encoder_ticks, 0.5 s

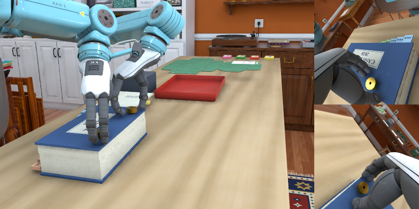R joints 108 1 -107 69 79 -104 136, 572 -80 86, 0 0 -100, 32 -95 0, 49, tips 15 15 124, 24 78 125, 6 79 125. L joints 89 11 -63 45 102 -98 -86, 567 80 89, 0 0 -100, 51 86 0, 48, tips 15 -15 125, 23 -78 126, 7 -78 125. Torso joints 252. Base. Camera 865 -625 309, -30 91 -27, 95 31 -2
3281,2063,826,2831,2946,860,3590,49,15,15,124,24,78,125,6,79,125,3056,2174,1332,2561,3203,930,1071,48,15,-15,125,23,-78,126,7,-78,125,252,0,0,2048

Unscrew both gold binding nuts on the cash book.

3281,2064,826,2832,2946,860,3590,15,15,32,124,24,60,125,6,60,125,3057,2174,1332,2561,3203,930,1071,14,15,-33,125,23,-63,126,7,-60,125,252,0,0,2048
